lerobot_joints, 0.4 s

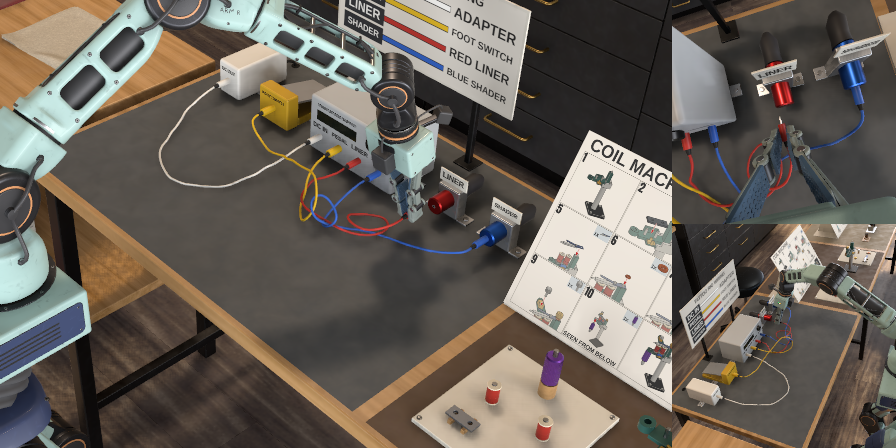R joints 0 54 -36 76 45 49 -46, 665 -211 52, 26 -1 -97, -3 -100 0, 11. Torso joints 370. Base. Camera -510 -1113 1175, 58 53 -62, 70 -72 5
{"j1.pos": -0.3, "j2.pos": 54.2, "j3.pos": -35.5, "j4.pos": 76.1, "j5.pos": 45.4, "j6.pos": 48.9, "j7.pos": -46.1, "grip.pos": 8, "t1.pos": 369.8, "forward.pos": 0.0, "left.pos": 0.0, "turn_left.pos": 0.0}

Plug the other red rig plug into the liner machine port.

{"j1.pos": 0.2, "j2.pos": 54.4, "j3.pos": -35.4, "j4.pos": 75.4, "j5.pos": 45.5, "j6.pos": 49.0, "j7.pos": -46.1, "grip.pos": 0, "t1.pos": 369.8, "forward.pos": -0.1, "left.pos": 0.0, "turn_left.pos": 0.0}
